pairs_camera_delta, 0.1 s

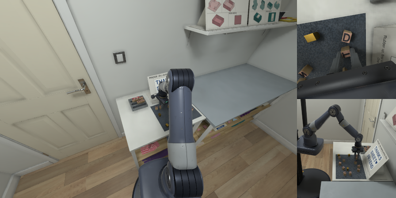R 114 63 891, 0 71 71, -52 -60 60, 21. Base. Camera 702, 0 -71 -70

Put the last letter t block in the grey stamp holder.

position x=+0 y=-11 z=-11 grip=-21 | base forward=+0 left=+0 turn_left=+0.0
